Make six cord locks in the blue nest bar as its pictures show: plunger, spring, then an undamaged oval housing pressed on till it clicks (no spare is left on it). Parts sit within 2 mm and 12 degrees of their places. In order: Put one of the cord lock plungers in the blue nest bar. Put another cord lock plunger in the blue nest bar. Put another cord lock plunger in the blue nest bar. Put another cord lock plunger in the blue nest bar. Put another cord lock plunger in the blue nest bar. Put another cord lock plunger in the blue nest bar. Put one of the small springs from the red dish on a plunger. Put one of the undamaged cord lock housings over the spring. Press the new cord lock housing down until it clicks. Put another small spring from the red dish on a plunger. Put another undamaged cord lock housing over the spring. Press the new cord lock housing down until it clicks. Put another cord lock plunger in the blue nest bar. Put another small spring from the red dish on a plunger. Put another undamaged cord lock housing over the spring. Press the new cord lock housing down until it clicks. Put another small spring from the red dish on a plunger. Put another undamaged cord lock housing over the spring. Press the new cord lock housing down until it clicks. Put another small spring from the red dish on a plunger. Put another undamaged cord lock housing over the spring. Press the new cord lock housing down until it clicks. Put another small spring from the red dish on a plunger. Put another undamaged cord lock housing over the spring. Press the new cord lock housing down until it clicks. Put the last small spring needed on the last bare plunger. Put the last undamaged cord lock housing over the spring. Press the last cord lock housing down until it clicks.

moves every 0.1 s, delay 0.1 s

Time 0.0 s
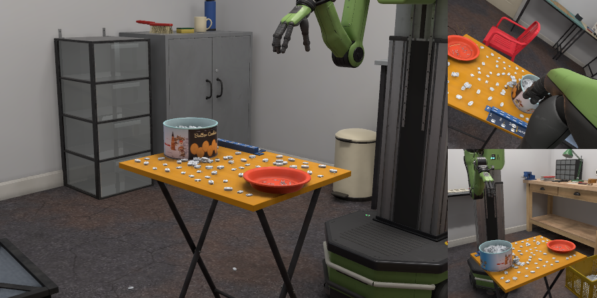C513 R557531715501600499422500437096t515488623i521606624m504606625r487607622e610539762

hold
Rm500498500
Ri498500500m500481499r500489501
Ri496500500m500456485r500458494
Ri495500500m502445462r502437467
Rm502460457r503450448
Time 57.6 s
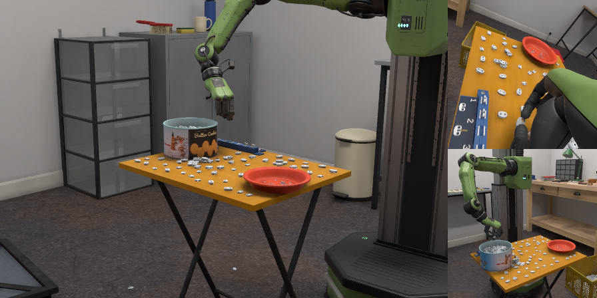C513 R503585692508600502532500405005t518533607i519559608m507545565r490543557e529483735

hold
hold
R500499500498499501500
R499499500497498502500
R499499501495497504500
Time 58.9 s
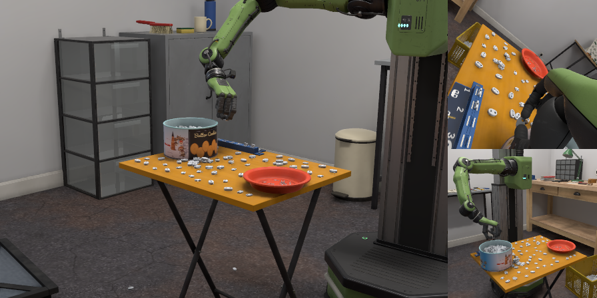C513 R501586693489597478546485412005t518533607i519559608m507545565r490543557e535490747

R501504503491496509500
R502504503492496508500
R502505502492496509500
R502505502492496509500
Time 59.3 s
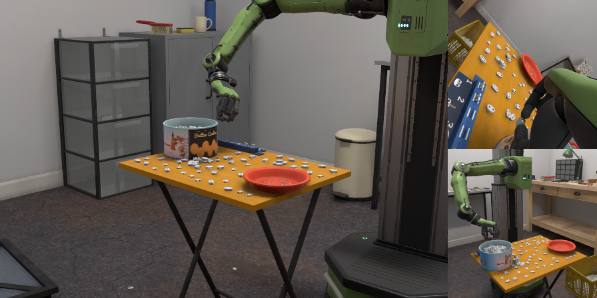C513 R501587694479591465554481418005t518533607i519559608m507545565r490543557e538495754

R502504502492497509500
R502504502492497509500
R503504502492496510500
R503504503492496510500
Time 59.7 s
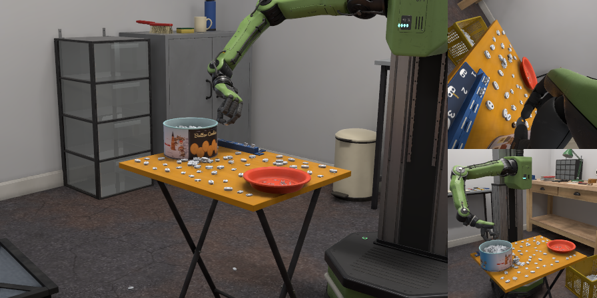C513 R502589694469583453561479423005t518533607i519559608m507545565r490543557e543502759

R503504502492497510500
R503504502492498509500
R504504502492497510500
R504504502492497510500
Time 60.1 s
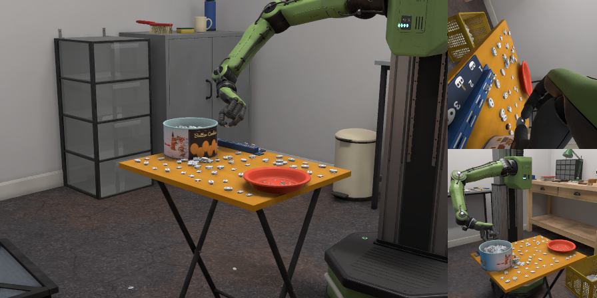C513 R503590694461572442567480429005t518533607i519559608m507545565r490543557e547508763

R505505501493498510500
R505505501493498510500
R505504502492498511500
R505504502492499511500
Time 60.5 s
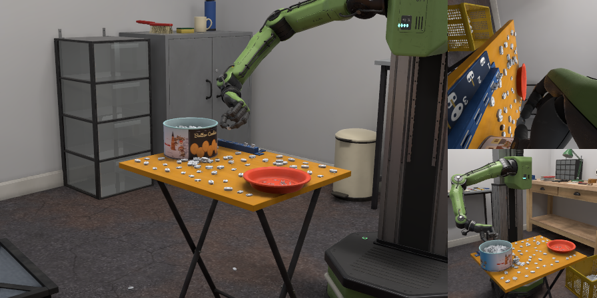C513 R504592695453558434573483434005t518533607i519559608m507545565r490543557e552515765

R506505502493499510500
R507505501493499510500
R507506501493500511500
R507507501493501511500
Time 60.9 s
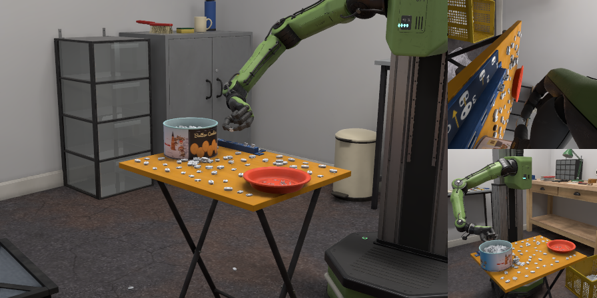C513 R507593695446543427576488437005t518533607i519559608m507545565r490543557e558522767

R507508501493502511500
R508509500493503510500
R508509500494503510500
R507509500495504509500
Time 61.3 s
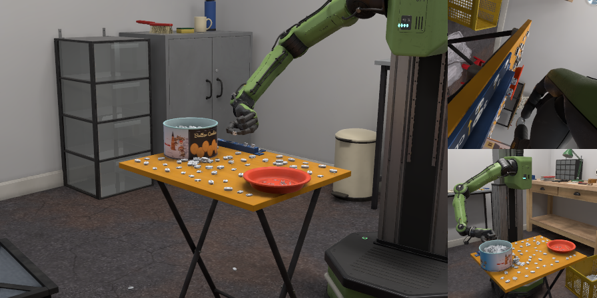C513 R509596695439526425576493436005t518533607i519559608m507545565r490543557e564530768

R506508499495504507500
R505507498496503505500
R504505499498502504500
hold
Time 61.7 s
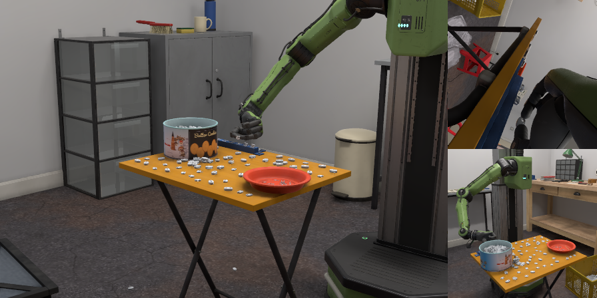C513 R512599695433513427573497432005t518533607i519559608m507545565r490543557e570538767

hold
hold
R501502499
R501506499e501507500
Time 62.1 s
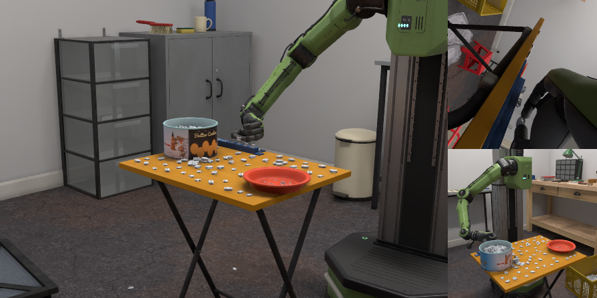C513 R512599695432512427573498432005t518533607i519559608m507545565r490543557e571539766

R500510500e500510500
R499508500e500509500
hold
R500500500
